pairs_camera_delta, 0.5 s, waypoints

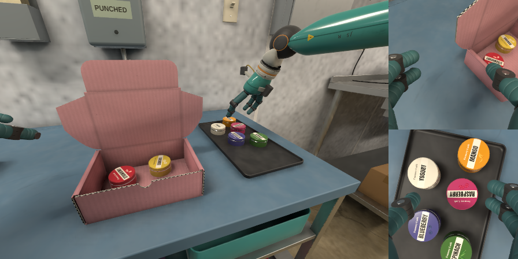R 162 -66 544, -28 64 72, 82 -23 52, 79, tips 0 -49 145, 12 48 146, -12 47 146. L -302 -2 249, 33 20 92, 92 17 -36, 79, tips 0 49 145, 12 -48 147, -12 -48 147. Base. Head -17 25. Camera 262, 0 -91 -42

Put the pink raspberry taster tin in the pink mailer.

R: position x=+8 y=+12 z=+21 rotation rx=+0.1 ry=-1.8 rz=-1.5 grip=+1 thumb thumb_x=+0 thumb_y=+0 thumb_z=+0 index index_x=+0 index_y=+0 index_z=+0 middle middle_x=+0 middle_y=+0 middle_z=+0 | L: thumb thumb_x=+0 thumb_y=+0 thumb_z=+0 index index_x=+0 index_y=+0 index_z=+0 middle middle_x=+0 middle_y=+0 middle_z=+0 | base forward=+0 left=+0 turn_left=+0.0
